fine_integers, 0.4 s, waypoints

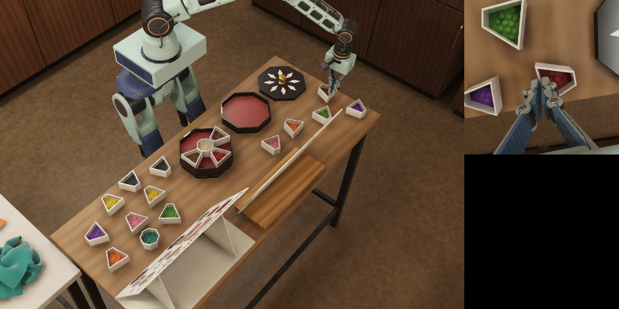R 537 404 58, -1 0 -100, -100 -9 1, 2. Base. Camera 1196 -950 1479, -41 47 -78, 75 66 1
53684,40378,5798,23108,-21164,-97,210,0,0,0

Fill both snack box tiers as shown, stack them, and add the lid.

50428,33264,12482,25812,-17707,-103,0,2,-2,0
